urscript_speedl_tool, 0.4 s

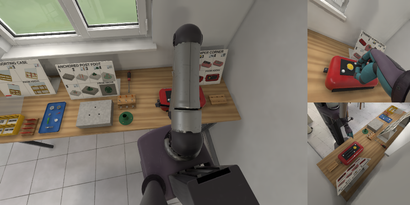R 129 753 432, 0 93 37, 26 -36 90, 8, tips 19 36 109, 16 69 129, 5 48 98, -10 39 83, -21 36 69. Base. Camera 954, 0 88 47, 100 0 0

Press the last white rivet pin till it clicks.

speedl(in_tool([0.000, 0.000, 0.000, 0.00, 0.00, 0.00]), a=5)
rq_move(0)
set_thumb([-0.003, -0.063, -0.002])
set_index([0.009, 0.041, -0.009])
set_middle([0.001, 0.095, 0.023])
set_ring([-0.002, 0.143, 0.047])
set_little([-0.015, 0.150, 0.047])
set_base([0.000, 0.000, 0.000])
